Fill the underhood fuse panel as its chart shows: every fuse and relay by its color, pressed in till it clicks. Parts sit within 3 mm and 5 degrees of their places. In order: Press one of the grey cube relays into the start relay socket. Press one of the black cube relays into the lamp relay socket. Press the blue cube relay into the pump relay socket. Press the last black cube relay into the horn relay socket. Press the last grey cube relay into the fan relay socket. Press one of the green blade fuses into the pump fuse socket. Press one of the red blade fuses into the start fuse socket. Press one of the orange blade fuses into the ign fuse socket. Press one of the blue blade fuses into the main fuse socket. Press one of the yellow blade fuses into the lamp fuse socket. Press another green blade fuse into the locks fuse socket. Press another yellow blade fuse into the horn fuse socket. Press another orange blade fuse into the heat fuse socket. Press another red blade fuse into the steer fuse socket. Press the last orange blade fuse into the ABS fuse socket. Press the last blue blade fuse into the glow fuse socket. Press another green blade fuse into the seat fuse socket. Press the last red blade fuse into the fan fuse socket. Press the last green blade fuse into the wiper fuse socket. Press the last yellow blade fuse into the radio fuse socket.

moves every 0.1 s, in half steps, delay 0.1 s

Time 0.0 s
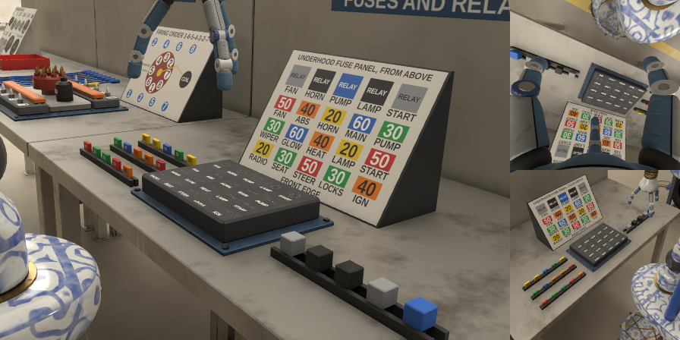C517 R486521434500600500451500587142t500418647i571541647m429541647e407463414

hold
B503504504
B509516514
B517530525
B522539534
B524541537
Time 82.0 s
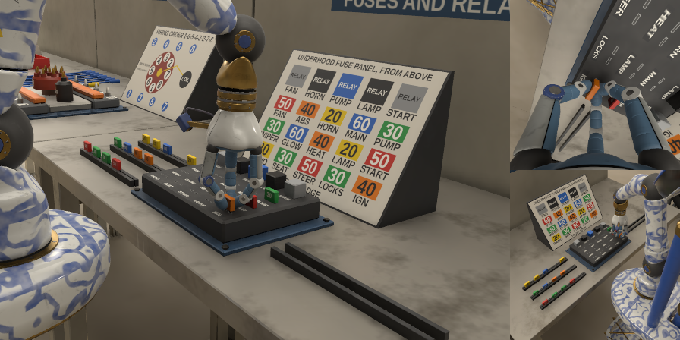C517 R496577461496600497580505559003t500487645i505506643m495506643e434466451

R500512500i478484481
R500506500
R500500500
R500498500
hold
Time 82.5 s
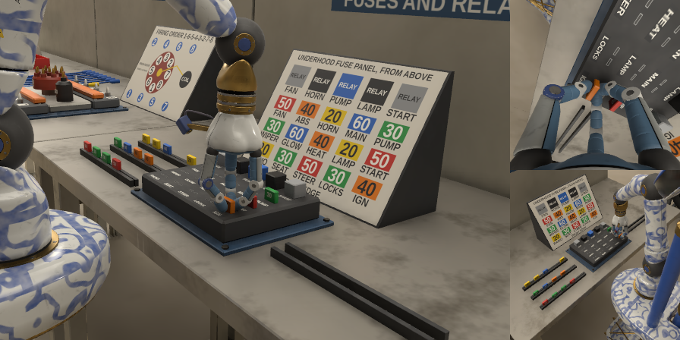C517 R496577461496600497580505559003t500487645i505506643m495506643e434466450

hold
R500500500t500512494i488491491m512491491
Rt500501500i499500500m501500500
R500502500t500499500i501500500m499500500
Rt500499500i501501500m499501500
Rt500498499i501501499m499501499
R500500500i502501500m498501500
R500496500t500492500i509504501m491504501
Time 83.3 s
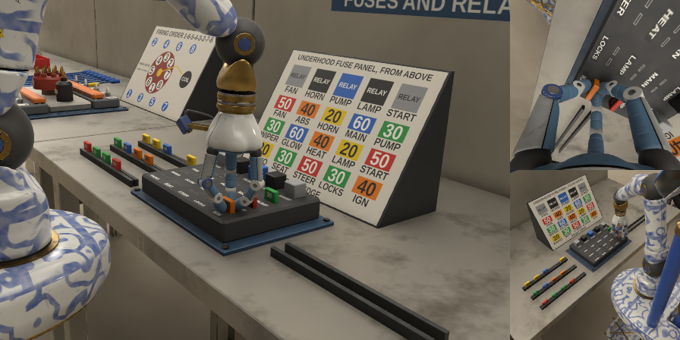C517 R496577461496600497580505559009t500484645i507508644m493508644e434466450

R500490500t500491501i510503502m489504502
R500476500t500494501i510503502m490503502
R498462506
R488456528i504501501
R478460558m498500501
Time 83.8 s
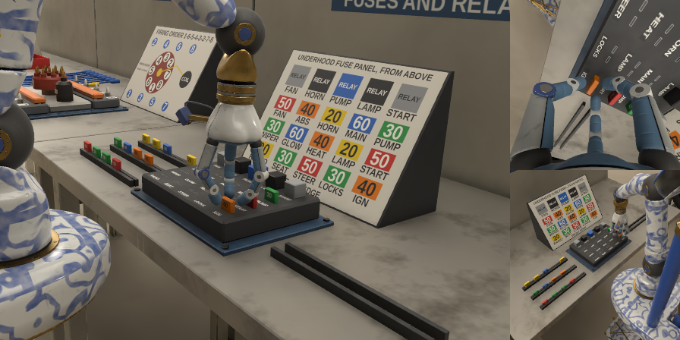C517 R496571462496600497580505559029t500476646i518511646m481512646e430465449

R469476585500500500500
R465492599501500498500
R463498603
R463498603
R463500603
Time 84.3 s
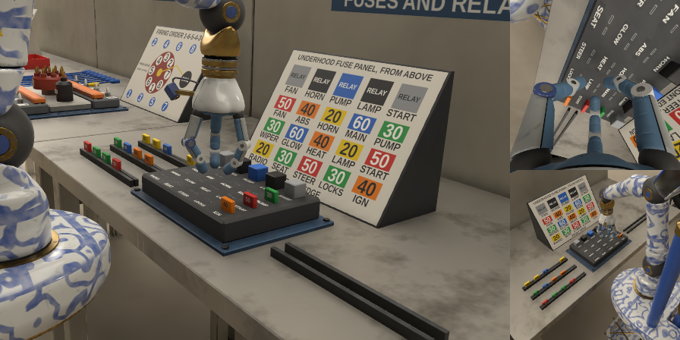C517 R486566489497600497580504559031t500476646i520512646m480512647e427465453

R463502603503500499500
R463500603
R460500603
R463500603503500499500
R463500603
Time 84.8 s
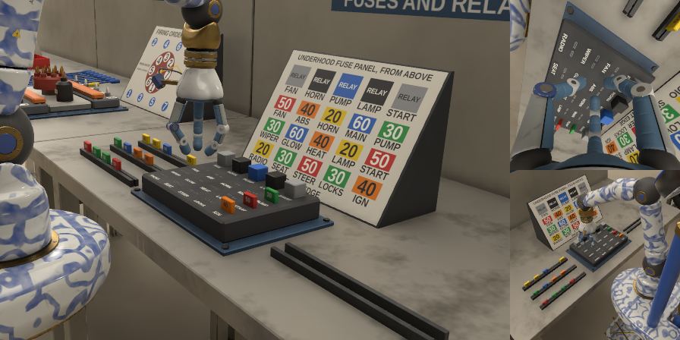C517 R475566516498600498581503559031t500476646i520512646m480512647e430467462

R463500603
R463500603503500499500
R463502603504500498500
R463502603
R463500603
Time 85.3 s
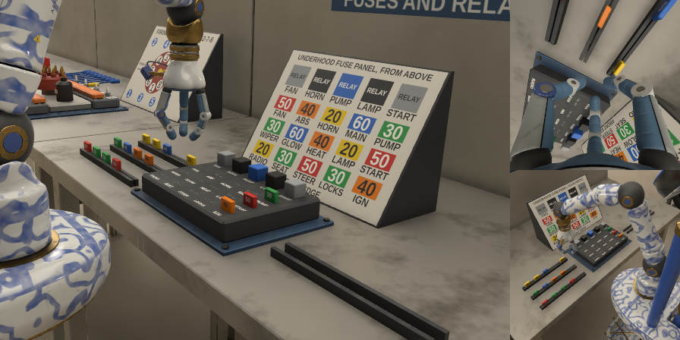C517 R466566541498600498581502559031t500476646i520512646m480512647e433473477

R463500603501498498500
R463508598
R466516590503500499500
R476526568504500498500
R485532543
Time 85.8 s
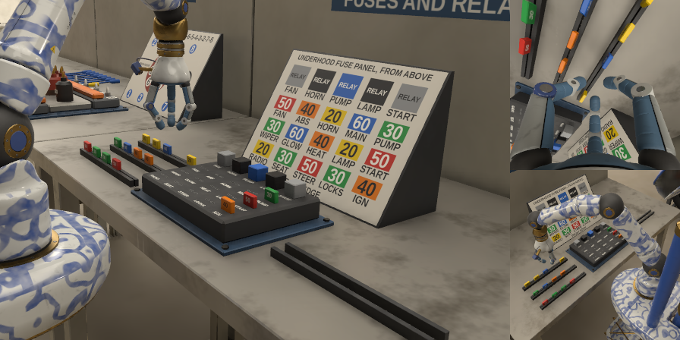C517 R456570568499600499580501560031t500476646i520512646m480512647e434484494

R493528522
R500520507503500499500
R502512501
hold
hold
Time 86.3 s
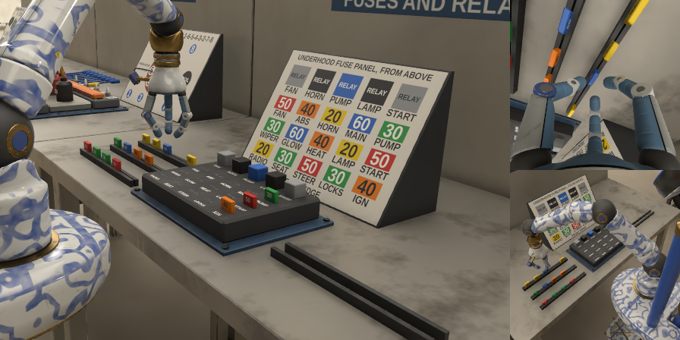C517 R455575571500600500580500560031t500476646i520512646m480512647e434486497

hold
hold
R501512498
R501524498
R500532500
R500534500t500502501i499499501m503498500
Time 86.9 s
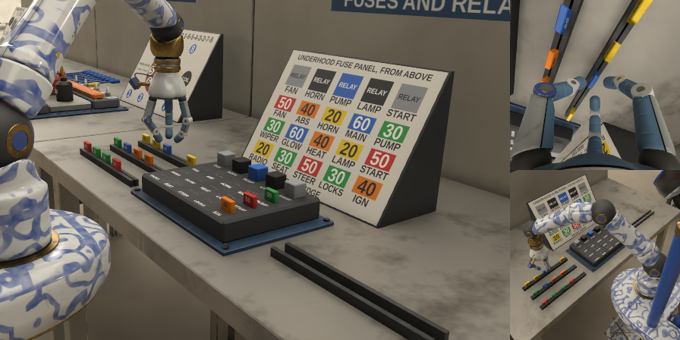C517 R455579571500600500580500560031t500476646i520512646m480512647e435487498

R500530500t500507501i494496501m508496500
R501522498t500511500i490494500m511494500
R499512497t500506499i496498499m503498499
R500506500t500507497i492495496m508495496
R500502500t500511494i486492491m514491491
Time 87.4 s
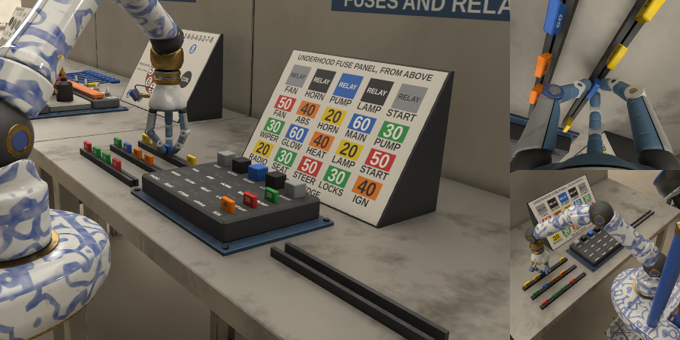C517 R455584571500600500580500560013t500485646i513508646m488507646e435488499

Rt500517492i479488487m521488487
Rt500517492i484489490m516489489
Rt500517491i489490492m512489491
Ri490489492
Rm511488491
R500498500
R500488500t500515491i486490490m514489489
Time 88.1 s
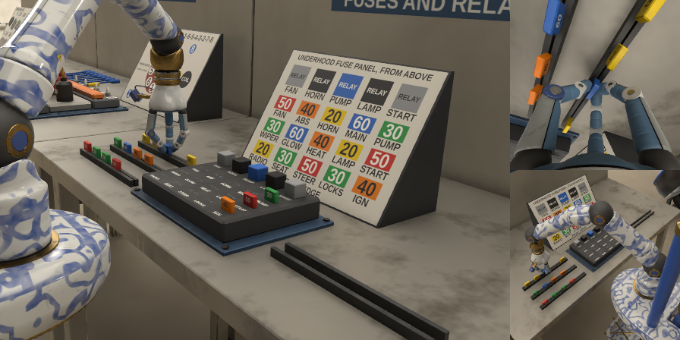C517 R455584571500600500580500560004t500487646i506506643m494506644e435488499

R500474500
R503452495
R507436486
R518430466
R531436446499500502500
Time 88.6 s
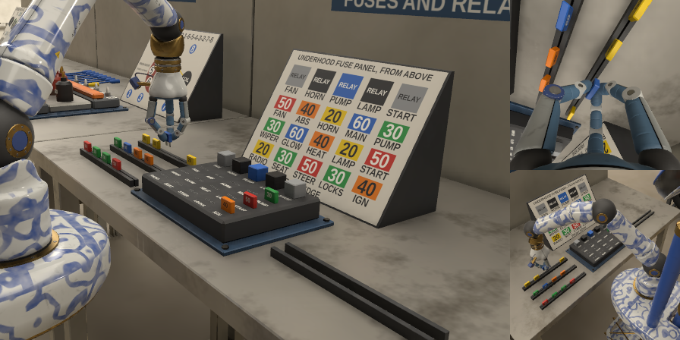C517 R456573569500600500580500560004t500487645i506506643m494506644e434483493

R543452428
R548470417
R552486412496500502500
R552494412
R552498412
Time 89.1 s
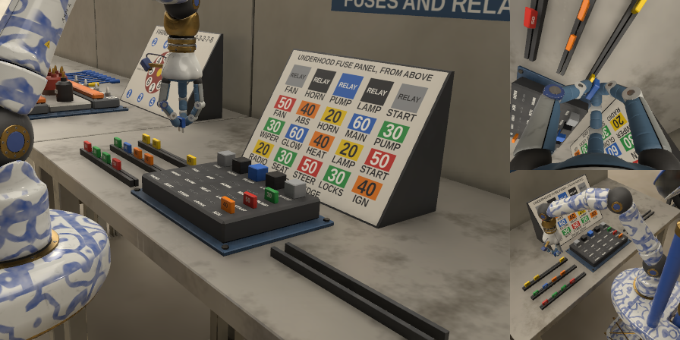C517 R468564548499600500580501560004t500487645i506506643m494506644e435474478

R552500412
R552500412496502502500
R552500412
R552500412
R552500412
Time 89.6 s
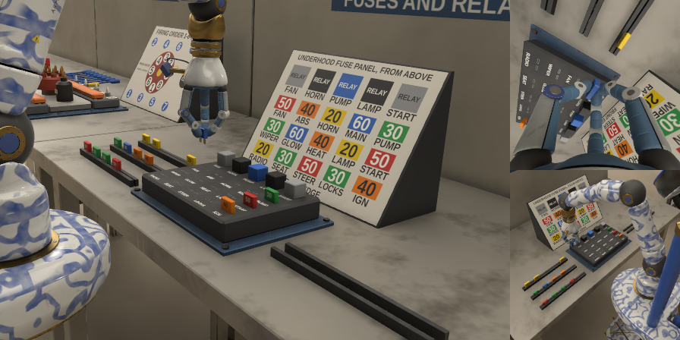C517 R482564525498600499581502559004t500487645i506506643m494506644e435470467

R552498412497500501500
R551498414
R551500414499500502500
R551502414498500503500
R551504414
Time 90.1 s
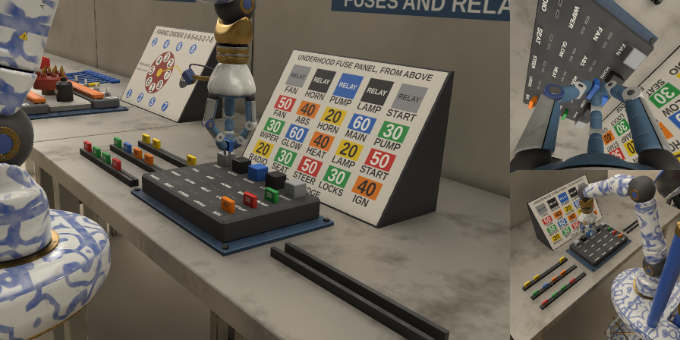C517 R498564499496600498580504559004t500487645i506506643m494506644e437468460

R546510420
R536520440497500501500
R523528462
R511524483
R502516494
